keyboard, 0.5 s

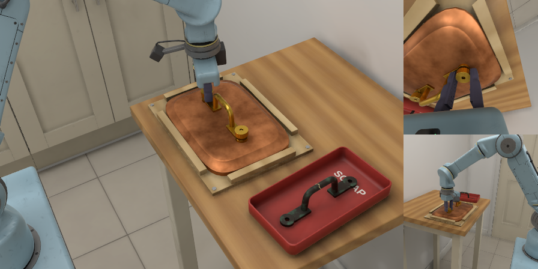R -46 660 878, 0 100 0, -11 0 99, 24. Camera 709, -6 67 74, 100 8 0

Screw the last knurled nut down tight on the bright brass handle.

> d11 s6 e63 x10
